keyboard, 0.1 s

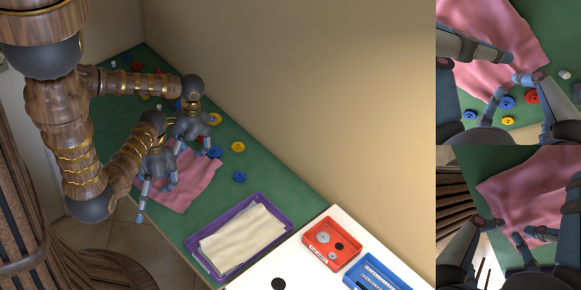R -153 1481 1118, -1 100 -3, 96 1 -27, 27, tips 0 -23 179, 144 0 159, 0 23 178, -146 0 158. L -49 1482 1276, -1 100 0, -86 -1 51, 29, tips 0 24 179, 146 0 157, 0 -24 179, -146 0 158. Base. Camera 2297, 2 75 66, 100 -3 0

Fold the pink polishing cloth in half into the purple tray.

R> f1 L> f1
